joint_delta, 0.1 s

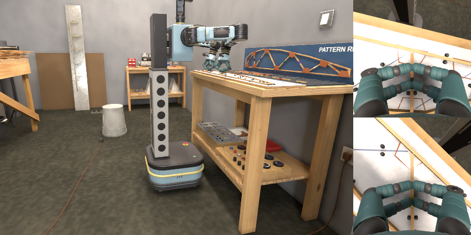R joints 94 22 -99 105 -76 96 129, 351 -67 869, -24 -22 -95, -69 73 0, 0, tips 19 -6 109, 19 7 108, -19 7 109, -19 -7 109. L joints 95 58 -101 121 -73 88 164, 335 182 869, -32 -7 -95, -22 97 0, 0, tips 19 6 109, 19 -7 109, -19 -7 109, -19 7 109. Torso joints 618. Base. Camera -354 -1561 998, 23 93 -28, 97 -24 0

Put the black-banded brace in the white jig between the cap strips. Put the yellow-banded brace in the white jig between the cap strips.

R498500498498498498499500t500501500i500499499m500497498r500503498 L497498498498497497499500t500499499i500501499m500502498r500498498 B500500500
